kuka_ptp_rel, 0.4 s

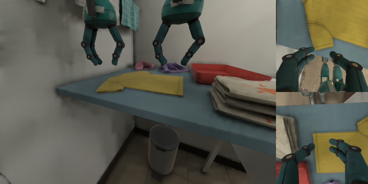R joints 111 35 -66 87 94 -99 -7, 486 12 104, 1 0 -100, 11 99 0, 37, tips 0 -28 145, 12 27 146, -12 27 146. L joints 147 -23 127 112 -104 -84 43, 456 216 102, 0 1 -100, 13 -99 -1, 40, tips 0 29 145, 12 -28 146, -12 -28 146. Torso joints 431. Base. Head 17 23. Camera 191 27 122, 88 27 -39, 29 -96 0

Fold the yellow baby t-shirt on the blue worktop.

R: PTP_REL {A1 0.06, A2 -0.41, A3 -0.08, A4 -0.98, A5 -0.19, A6 0.03, A7 -0.59}
R: GRIP(39.5)
L: PTP_REL {A1 -0.10, A2 -0.35, A3 0.17, A4 0.11, A5 0.32, A6 0.08, A7 0.15}
L: GRIP(40.4)
